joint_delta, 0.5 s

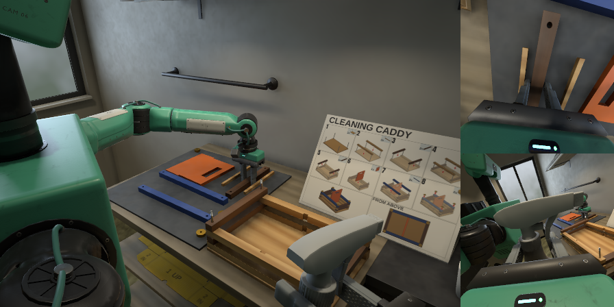R joints 73 106 -78 127 2 76 -86, 310 -320 313, -12 99 -1, 98 12 -17, 51. L joints 79 51 -86 85 -96 84 56, 652 361 23, 0 0 -100, -37 93 0, 30. Torso joints 561. Base. Camera 126 -512 585, 42 81 -41, 87 -48 -5

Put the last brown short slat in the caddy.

R500500501500500500502495 L500500500499500501499470 B500500500
